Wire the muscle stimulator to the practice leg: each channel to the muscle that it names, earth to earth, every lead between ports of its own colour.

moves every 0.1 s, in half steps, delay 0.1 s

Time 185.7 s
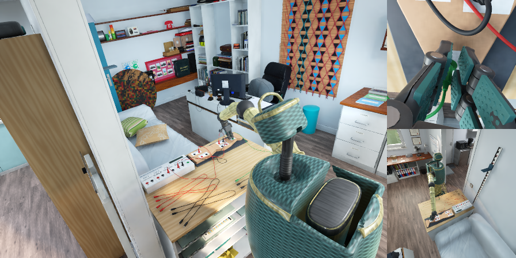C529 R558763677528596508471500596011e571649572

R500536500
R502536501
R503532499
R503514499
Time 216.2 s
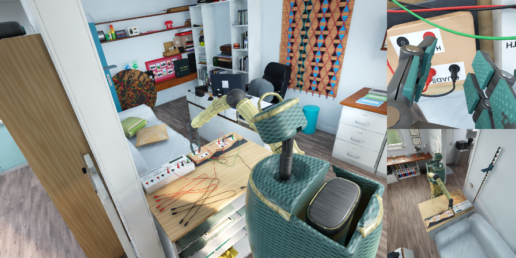C529 R480746618500599510400500495044e553620549

R557454426468524500500
R560464424467524502500
R564472421467524502500
R564478421468524505500
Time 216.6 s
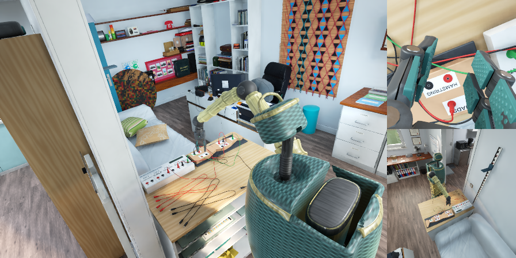C529 R493737602498599488401500514044e569610550

R566484422468524508500e598480517
R568490423468524508500e605488521
R569496424468524508500
R569500424469524510500
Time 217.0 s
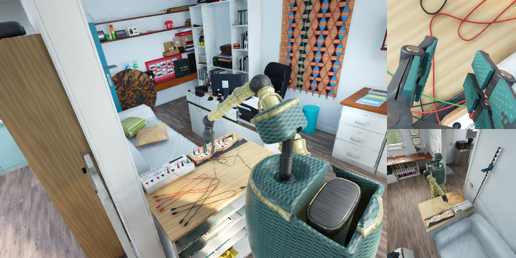C529 R507734586489594467405500531044e589604552

R570506422470524513500
R572510423470524513500
R573514426470524513500e629530523
R573518426471524516500
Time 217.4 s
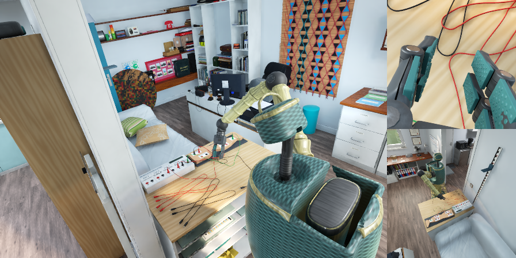C529 R522735569473583452412499548044e613604556

R571522425472524517500
R571528425474524518500
R570534427476524519500
R570542431477524521500
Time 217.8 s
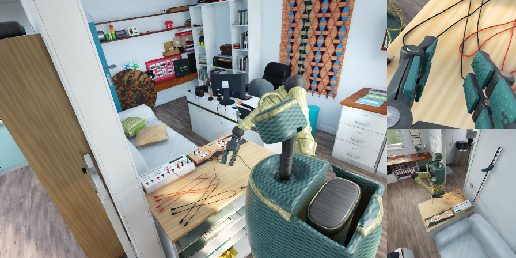C529 R537741553453568444423499564044e642614560

R569548433477524521500e630592501
R565558435479524522500e602584497
R555564441479524521500e586588497
R544570453481522522500e582608500
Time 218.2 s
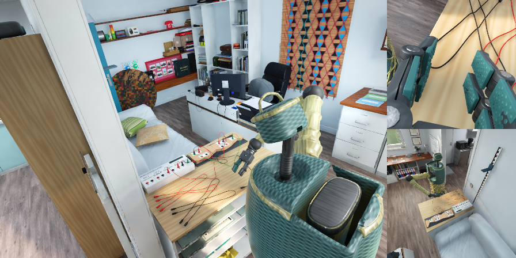C529 R552752539433549445436499577044e670633560

R534568468483522523500e572618498
R522556485488518518500e551590498
R510536494494510511500e529560498
R501516498498504504500e513530498
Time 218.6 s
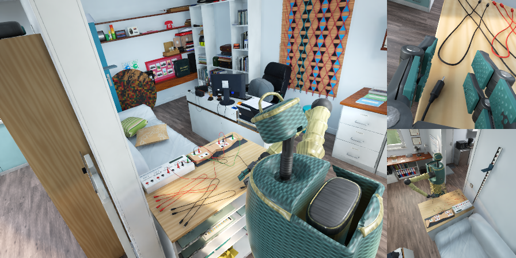C529 R558765533419532451448499586044e686656560

Re503508499
hold
R497498496500500500500
hold
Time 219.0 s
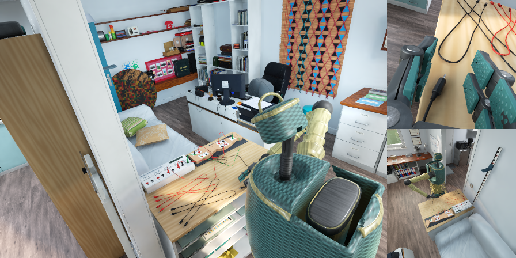C529 R558766533418531452449499586044e687660559

R502502501500502500480
R501506498500516500500e530522482
R500510491499530502500e554542468
R503512486499530502500e558548466
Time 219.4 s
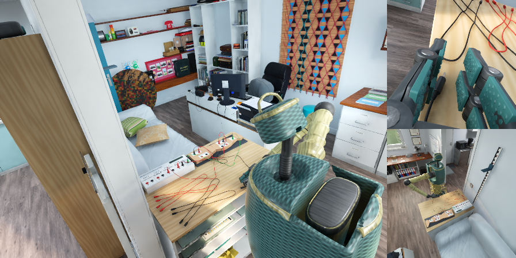C529 R558767533414531459456499590024e690662558

R504514489499524502500e540544474
R500522496500514500500e520534488
R498528499e505534498
R498524499e502530501
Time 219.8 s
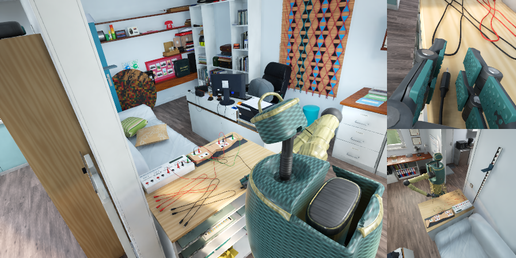C529 R558771531409530472470500595024e699671552

R500518500e502520501
hold
hold
R500502500500500500476
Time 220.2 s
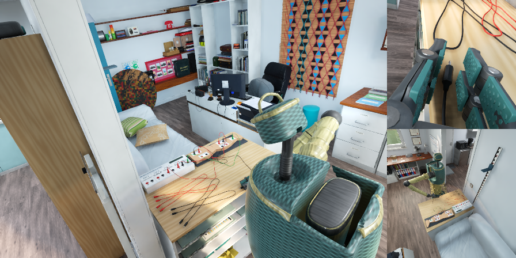C529 R559774531409530471470500595024e700676553

hold
hold
hold
hold
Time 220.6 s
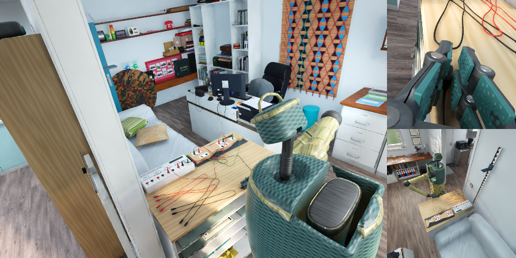C529 R559774531409529471470500595011e700676553

hold
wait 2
R497486505503496495500
R494468511505490491500
R485442524506482485500e438388525
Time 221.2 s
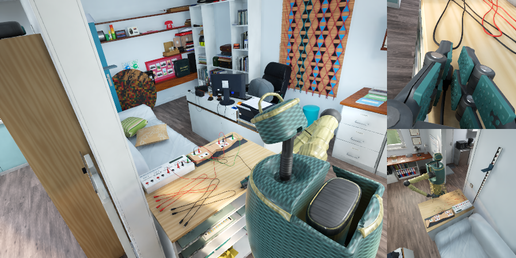C529 R559772532410531470468500595011e698673553

R472428535509476480500e420366525
R459426546513474477500e402364524
R450436550513474477500e393382521
R443444553512472479500e394402519
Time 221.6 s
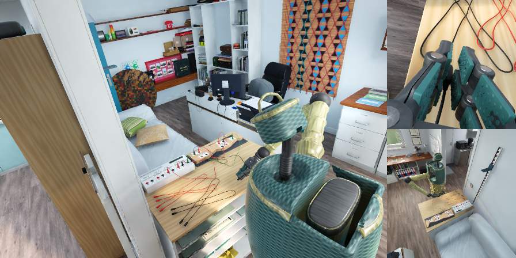C529 R552758540422547458452499588011e682646559

R439450553513472480500e396420515
R435454551515474481500e382420510
R433458547514476483500
R427462545516474484500
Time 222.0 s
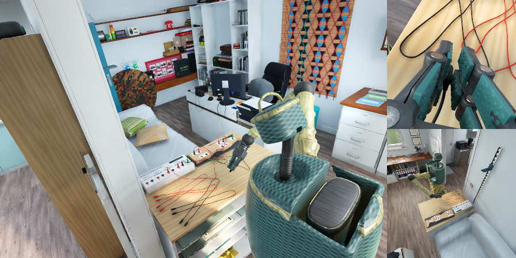C529 R539747552440562449435499576011e657626562

R425466545519474483500
R425470545519474483500
R423472544520474484500
R422476542521474487500
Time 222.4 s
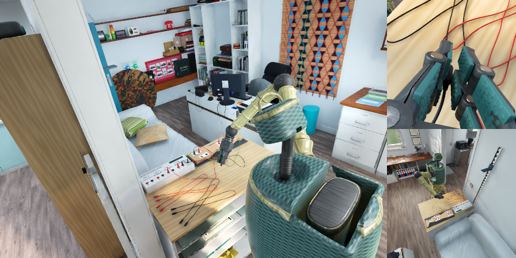C529 R523740562460575448421500561011e625610560

R420476541521474487500e378474476
R420480538523474487500
R418482537524474490500
R418484533524472490500
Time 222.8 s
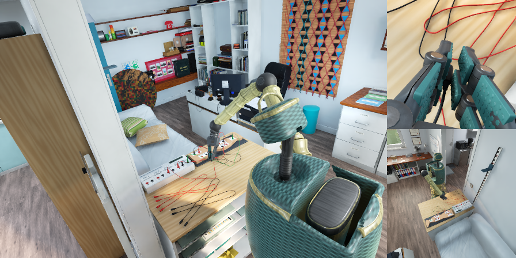C529 R506736571478586455410500543011e598604554

R418486533524472490500
R417490530524474493500
R416490529525474496500
R417492527525474496500e413514468
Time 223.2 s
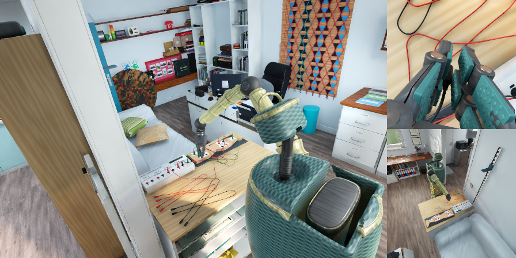C529 R488733578492594467403500524011e574603547

R416494524525474496500e415518467
R415498522527474497500e418518466
R413500521528472499500e421520465
R415504517527472501500
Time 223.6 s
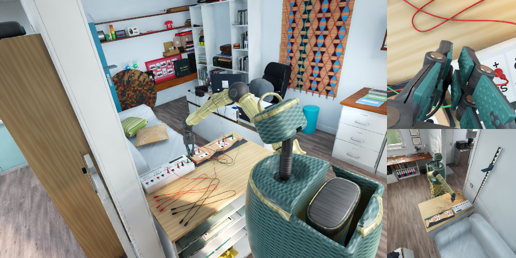C529 R469732584500599485400501504011e556607540

R416506515526474503500
R414510512526474503500
R414514507525472505500
R416522499527472506500
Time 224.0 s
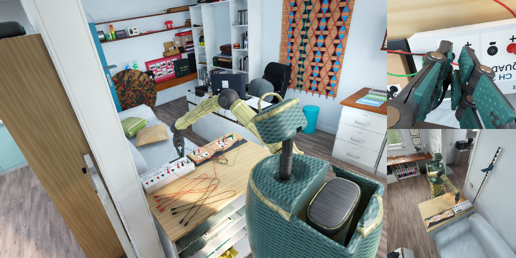C529 R450733586501600503401502483011e540613532

R421530493526474507500
R435536485526474510500
R453542478525474509500
R478536479518478508500
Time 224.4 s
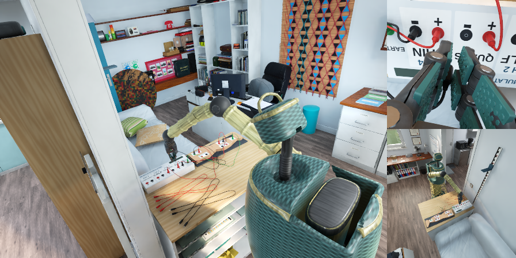C529 R434740584494598521407502464011e527618524

R494526485512486507500
R504512493
R504504497
hold
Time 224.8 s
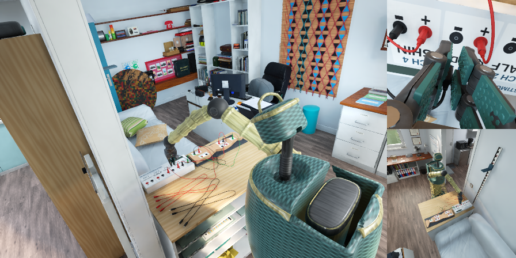C529 R432745581488595528410501456011e523618518

hold
hold
hold
R504516489
R507532479
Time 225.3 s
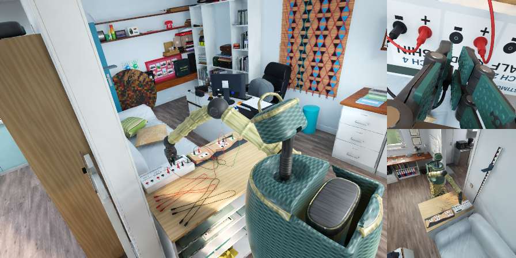C529 R432745581488595527410501456011e523618518

R506540481502500501500e489512496
R502538492e490516501
R501528498
R500516500
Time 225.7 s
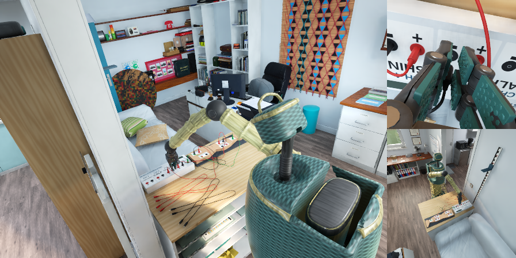C529 R433754578488595528410501456011e521620517

hold
hold
hold
hold
R500502500
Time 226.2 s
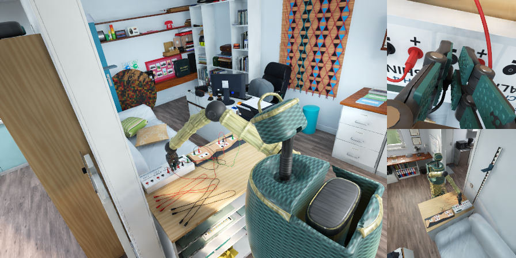C529 R433755578488595528410501456011e520621518

R500504500
R499506502
R499508502
R500510500
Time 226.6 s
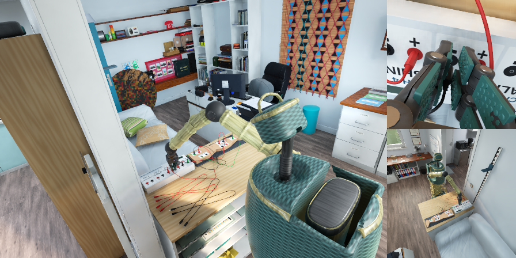C529 R433756578488595528410501456011e520622518

R500512500
hold
hold
hold
R500526500
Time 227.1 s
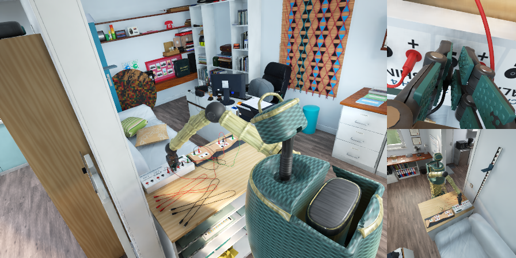C529 R433757578487595528410501456011e519623518

R500544500
R500542500
R500538500496498495500
R500536500
